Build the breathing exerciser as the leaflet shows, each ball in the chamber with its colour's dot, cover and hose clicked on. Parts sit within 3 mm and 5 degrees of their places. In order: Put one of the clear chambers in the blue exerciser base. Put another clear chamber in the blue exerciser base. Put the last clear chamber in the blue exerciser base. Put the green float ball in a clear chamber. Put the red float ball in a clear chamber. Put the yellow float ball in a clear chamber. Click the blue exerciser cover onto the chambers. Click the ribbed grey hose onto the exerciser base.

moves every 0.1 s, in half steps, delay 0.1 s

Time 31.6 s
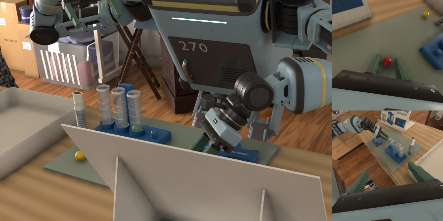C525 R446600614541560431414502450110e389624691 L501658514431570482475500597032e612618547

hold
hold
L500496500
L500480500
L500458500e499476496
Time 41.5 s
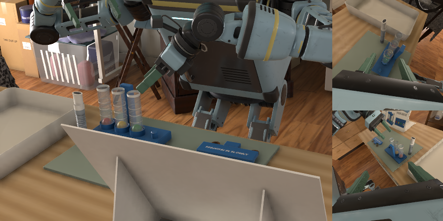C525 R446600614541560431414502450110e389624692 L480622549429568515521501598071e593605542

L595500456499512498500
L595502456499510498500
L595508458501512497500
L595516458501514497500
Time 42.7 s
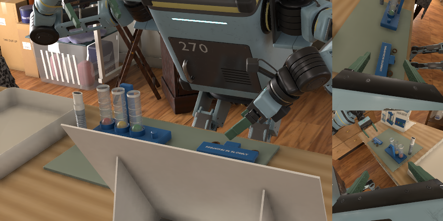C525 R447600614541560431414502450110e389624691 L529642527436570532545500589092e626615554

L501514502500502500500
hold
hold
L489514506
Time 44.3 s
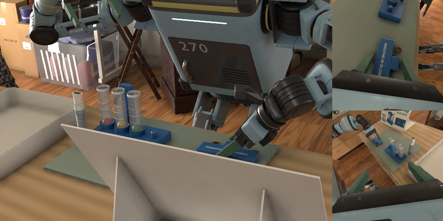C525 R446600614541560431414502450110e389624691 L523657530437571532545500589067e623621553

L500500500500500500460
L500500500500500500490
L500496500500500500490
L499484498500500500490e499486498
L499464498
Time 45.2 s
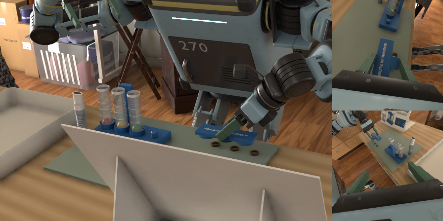C525 R446601614541560431414502450110e389624692 L523642530437571532545500589063e623616552

L464410518500502500500
L451420523500502500500
L437434530500502500500e448470475
L424448537500502500500e437472475
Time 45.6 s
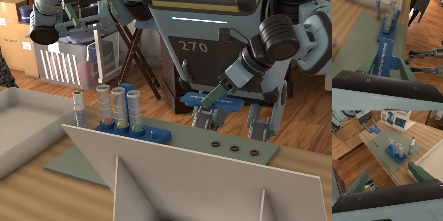C525 R446600614541560431414502450110e389624692 L514624535437571533547500588063e616611548

L415466541500502500500e436480477
L411478542501502502500
L412492544501502502500
L410494545
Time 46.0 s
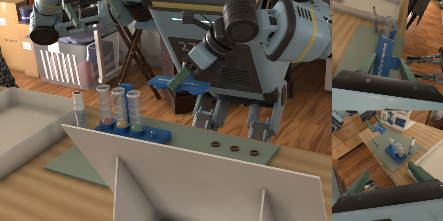C525 R446601614541560431414502450110e389625691 L496617544438571534548500588063e602606543

L410500545500502500500
L410502545
L414506543498502501500
L419508541499502503500e428490501
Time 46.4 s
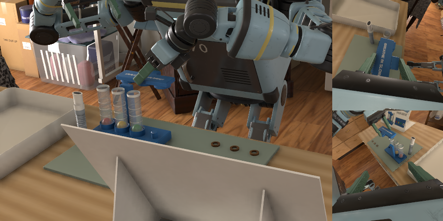C525 R446601614541560431414502450110e389624691 L476617553439571535550499587063e584604541

L432510534
L446512527
L465516515500500500500
L482514509
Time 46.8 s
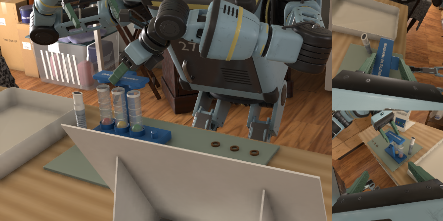C525 R446601614541560431414502450110e389624691 L463620560439571536550500586063e571603541

L493508503
hold
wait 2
L501510502
L501520502502500499500
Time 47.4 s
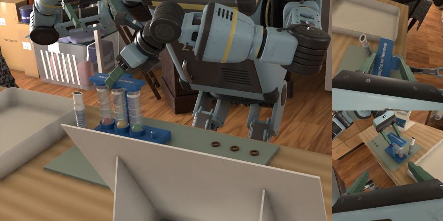C525 R446601614541560431414502450110e389624691 L461621561439571536550500586063e568604542

L501524502
L500520500
L500512500
hold
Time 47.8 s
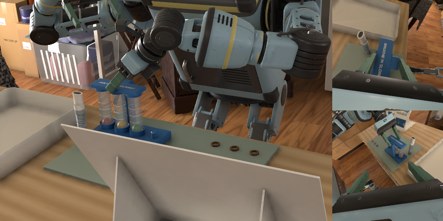C525 R446601614541560431414502450110e389624691 L461625561439570536550499586063e569607542

hold
L500512500
L500516500
L500520500
L500522500
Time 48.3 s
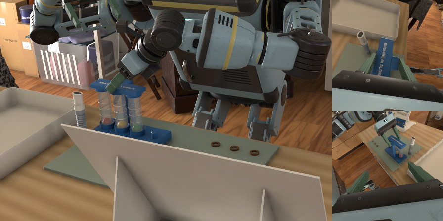C525 R447600614541560431414502450110e389624691 L461626561438570536550500586063e569607542

L500522500
L500520500
L500512500
L500504500
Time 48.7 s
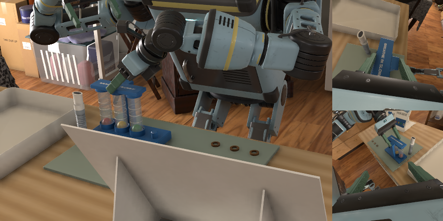C525 R447600614541560431414502450110e389624691 L461626561438570536550500586063e569607542

L500496500
L500490500
hold
hold
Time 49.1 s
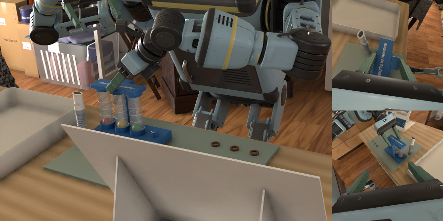C525 R446601614541560431414502450110e389624691 L461625561439571536550499586063e569607542

L500496500
hold
hold
hold
L500504500
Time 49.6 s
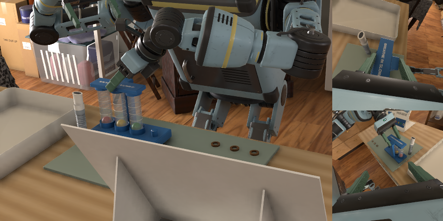C525 R446600614541560431414502450110e389624691 L461625561439571536550499586063e569606542

L500508500
hold
L502502499500500500515
hold
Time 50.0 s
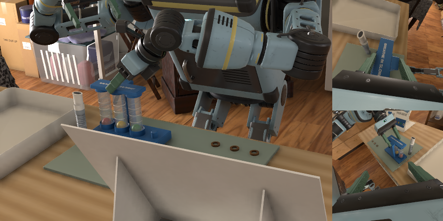C525 R446600614541560431414502450110e389624691 L461626561439570536551499586063e569607542

hold
hold
L500498500
L500482500
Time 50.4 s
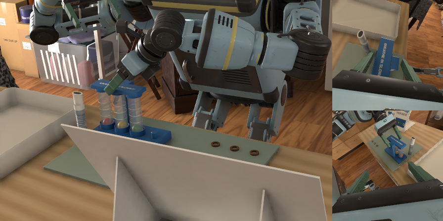C525 R446601614541560431414502450110e389624691 L461626561439570536550499586078e569607542

L497464497500502500500
L477458479500506500500
L459466458500510500500
L445484444500512500500
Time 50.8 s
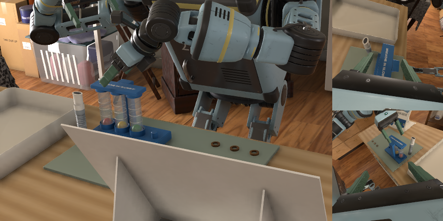C525 R447600614541560431414502450110e389624691 L458619558440570538553499585078e566604542

L441500441498512501475
L448518447498510501500
L459536460500508500500
L475542473500506500500
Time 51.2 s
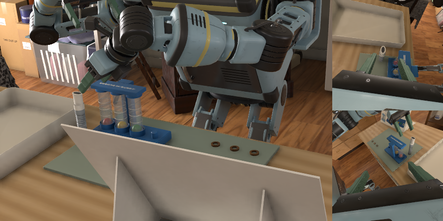C525 R446601614541560431414502450110e389624691 L447619546443570543560500580054e549603547

L489534487498504501500
L498520494
L500508500
hold
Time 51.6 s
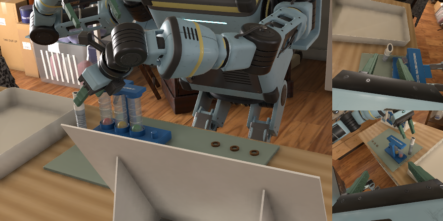C525 R446600614541560431414502450110e389624691 L444626544444570544562500578053e543605550

hold
L498504501
L491512505
L485520512
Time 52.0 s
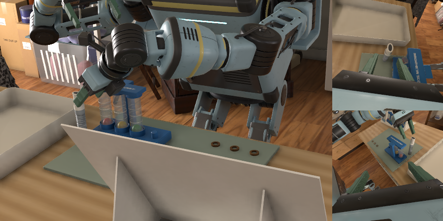C525 R446600614541560431414502450110e389624691 L444626544444570544562500578053e543605550

L479528519500498500500
L475530520
L475530520
L477528517
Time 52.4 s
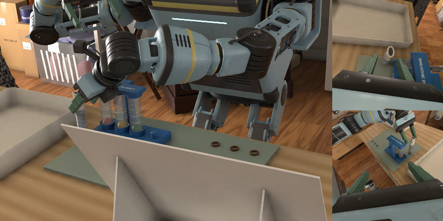C525 R446601614541560431414502450110e389624691 L439632547444570544562500579053e541608551

L482522513
L488516509
L495510504
L498504501
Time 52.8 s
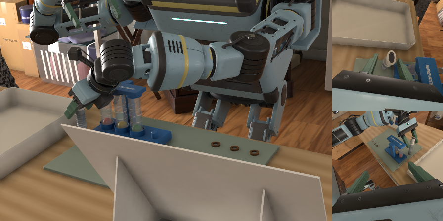C525 R446600614541560431414502450110e389624691 L436636550444570544562500579053e538610553

L500500500
hold
L500500500500500500460
L500500500500500500460
L500500500500500500460
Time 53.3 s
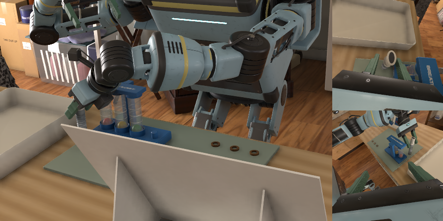C525 R446600614541560431414502450110e389624691 L436637550444570544561500579039e538611553

L500500500500500500468
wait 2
L500498500
L500484500
L500468500
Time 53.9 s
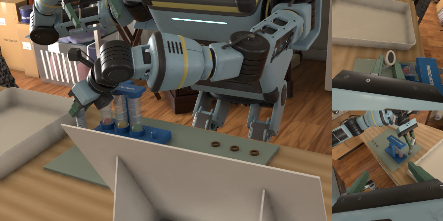C525 R446601614541560431414502450110e389624691 L436637550444570544562500579024e538611553

L500456500
L500446500
L502428499
L506410498
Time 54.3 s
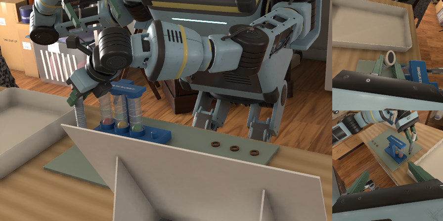C525 R446600614541560431414502450110e389624691 L436628550444570544562500579024e537606554

L515404494
L525404493
L543410488
L558420484
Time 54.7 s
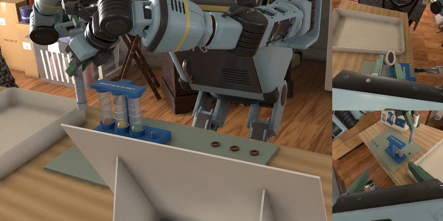C525 R446601614541560431414502450110e389624691 L439608549444570544562500579024e536595555

L576440480e566470471
L588460478e581484465
L595476475e585502464
L598494476
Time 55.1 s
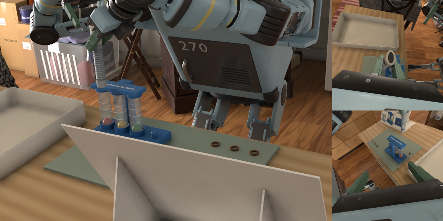C525 R446600614541560431414502450110e389624691 L455594546444570543561501579024e550588549

L599512480
L594530484501500497500
L577556495
L553578506
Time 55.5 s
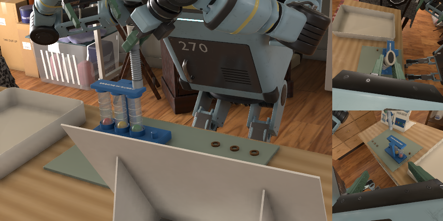C525 R446600614541560431414502450110e389624691 L475596541444571543561500579024e570593543

L527590515
L506588521
L491578522
L488562519
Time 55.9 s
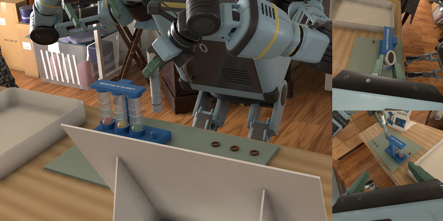C525 R446600614541560431414502450110e389624691 L482614544444571543561500579024e581605541

L490542512e504516500
L492526507
L495512504
L499504503
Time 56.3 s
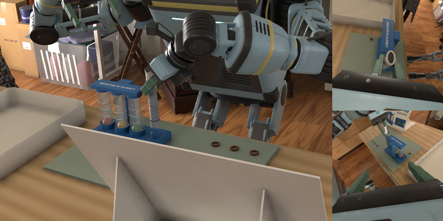C525 R446600614541560431414502450110e389624691 L480624547444571543561500579024e582609541

hold
hold
L498510501499500503500
L496520501
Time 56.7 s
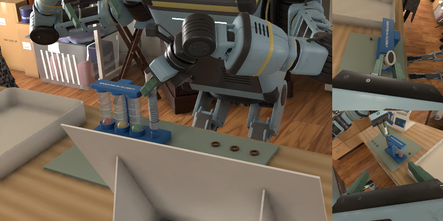C525 R446600614541560431414502450110e389624691 L480624547444571543561500579024e582610541

L498524501
L500524500
L500524500
L500520500
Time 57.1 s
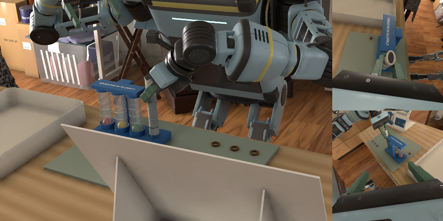C525 R446601614541560431414502450110e389624691 L480629547444571543561501579024e582612541

hold
hold
hold
L500512500
L500518500
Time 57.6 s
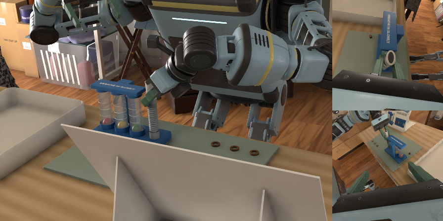C525 R446600614541560431414502450110e389624691 L480631547443570543561501579024e583614541

L500524500
L500528500
L498530501
L498526501
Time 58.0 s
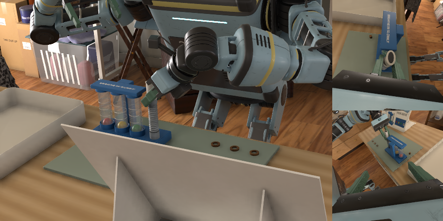C525 R447600614541560431414502450110e389624691 L480631547443570543561502579024e583614541

L498518501
L498506501
L498498501
L500490500
hold
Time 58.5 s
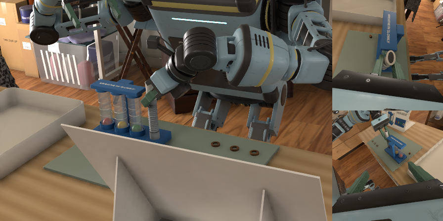C525 R446601614541560431414502450110e389624691 L480631547443570543561501579024e583614541

L500492500
hold
hold
hold
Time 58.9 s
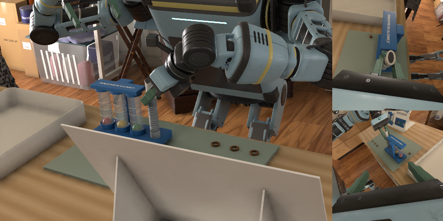C525 R446600614541560431414502450110e389624691 L480630547444571543561501579024e582613541

hold
hold
L501502502
L501508502
hold
